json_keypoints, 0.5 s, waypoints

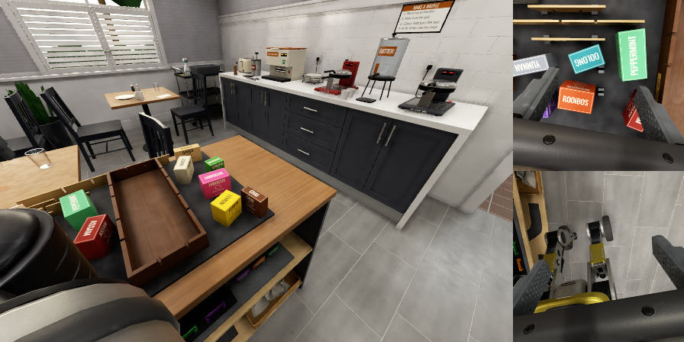R 291 -179 265, 0 0 -100, 0 -100 0, 110. L 38 715 273, 4 24 -97, 88 -47 -7, 82. Base. Head 35 35. Camera 112 51 470, 66 47 -58, 58 -81 0
{"right": {"points": [291.0, -179.6, 385.3, 291.0, -114.4, 265.5, 290.9, -244.4, 265.2]}, "left": {"points": [32.9, 687.1, 389.5, 83.2, 691.7, 269.3, -6.8, 739.2, 276.8]}, "base": [0.0, 0.0, 0.000], "head": [0.618, 0.619]}

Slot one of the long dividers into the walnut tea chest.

{"right": {"points": [291.0, -179.4, 385.9, 291.0, -114.2, 266.1, 291.0, -244.2, 265.8]}, "left": {"points": [81.6, 709.0, 344.6, 112.7, 713.9, 221.9, 59.9, 773.3, 237.7]}}
